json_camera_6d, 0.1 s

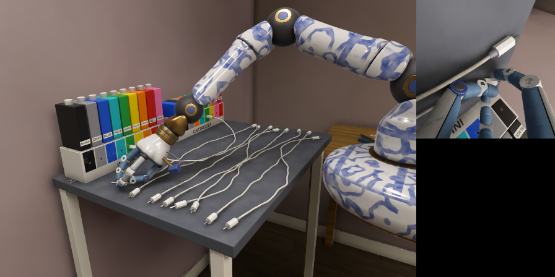R -213 114 785, -65 76 -3, -67 -59 -45, 23, tips 0 12 128, 20 12 147, -20 12 147. Base. Camera 352, -4 -95 -31
{"arm": {"position": [-0.213, 0.114, 0.785], "rotation": [0.361, 0.273, -0.892, -0.666, -0.594, -0.451], "gripper": 0.023, "thumb": [0.000, 0.012, 0.128], "index": [0.020, 0.012, 0.147], "middle": [-0.020, 0.012, 0.147]}, "base": [0.000, 0.000, 0.000]}

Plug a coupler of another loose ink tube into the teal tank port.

{"arm": {"position": [-0.214, 0.115, 0.786], "rotation": [0.360, 0.274, -0.892, -0.666, -0.594, -0.452], "gripper": 0.022, "thumb": [0.000, 0.011, 0.128], "index": [0.020, 0.012, 0.147], "middle": [-0.020, 0.012, 0.147]}, "base": [0.000, 0.000, 0.000]}
